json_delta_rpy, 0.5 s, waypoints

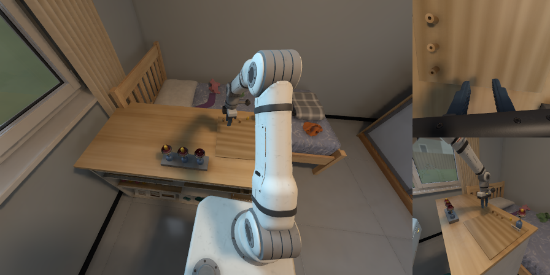R 621 135 128, 0 0 -100, -96 -27 0, 34. Base. Camera -3 163 757, 60 11 -79, 17 -98 0

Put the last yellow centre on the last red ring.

{"arm": {"position": {"x": 144.3, "y": -124.7, "z": -53.1}, "rotation": {"roll": -0.2, "pitch": -0.1, "yaw": -11.6}}, "base": {"forward": 0.0, "left": 0.1, "turn_left": 0.0}}
